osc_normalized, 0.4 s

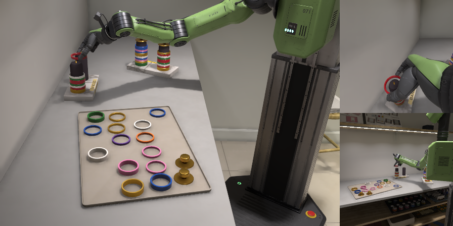R 489 -673 980, 53 -43 -73, -63 -78 0, 40, tips 15 4 125, 15 74 125, 6 44 71, -10 41 63. Base. Camera 1401 349 1450, -74 -49 -47, -57 82 5

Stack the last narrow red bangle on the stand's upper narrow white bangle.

[-0.007, -0.061, -0.030, 0.005, 0.005, -0.007, 0.25, 0.000, 0.000, 0.000, 0.000, 0.000, 0.000, 0.000, 0.000, 0.000, 0.000, 0.000, 0.000, 0.000, 0.000, 0.000]
